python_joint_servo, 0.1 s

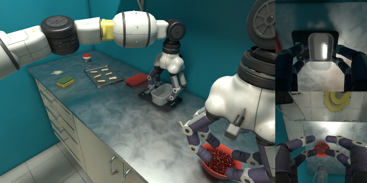R joints 120 54 -99 115 113 -97 -29, 565 -355 203, 0 0 -100, 0 100 0, 36, tips 29 -33 218, 29 28 214, -29 28 214, -29 -28 214. L joints 101 -3 -103 38 107 -90 126, 907 26 67, 0 0 -100, -7 -100 0, 75, tips 29 50 232, 29 -51 234, -29 -51 234, -29 49 233. Torso joints 586. Camera 223 -358 577, 63 54 -55, 66 -75 3
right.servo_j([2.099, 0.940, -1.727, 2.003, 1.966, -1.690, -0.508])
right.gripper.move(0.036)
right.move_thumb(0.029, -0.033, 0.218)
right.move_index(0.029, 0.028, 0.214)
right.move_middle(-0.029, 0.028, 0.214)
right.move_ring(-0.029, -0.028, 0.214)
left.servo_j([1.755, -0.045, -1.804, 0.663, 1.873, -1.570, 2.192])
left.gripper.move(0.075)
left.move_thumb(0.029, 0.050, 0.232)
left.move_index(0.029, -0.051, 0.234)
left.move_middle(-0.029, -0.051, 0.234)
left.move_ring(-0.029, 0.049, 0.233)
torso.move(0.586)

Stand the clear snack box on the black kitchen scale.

right.gripper.move(0.043)
right.move_thumb(0.029, -0.036, 0.212)
right.move_index(0.029, 0.036, 0.211)
right.move_middle(-0.029, 0.036, 0.211)
right.move_ring(-0.029, -0.036, 0.211)
left.servo_j([1.755, -0.041, -1.804, 0.670, 1.873, -1.565, 2.195])
left.gripper.move(0.077)
left.move_thumb(0.029, 0.052, 0.234)
left.move_index(0.029, -0.053, 0.235)
left.move_middle(-0.029, -0.053, 0.235)
left.move_ring(-0.029, 0.051, 0.235)
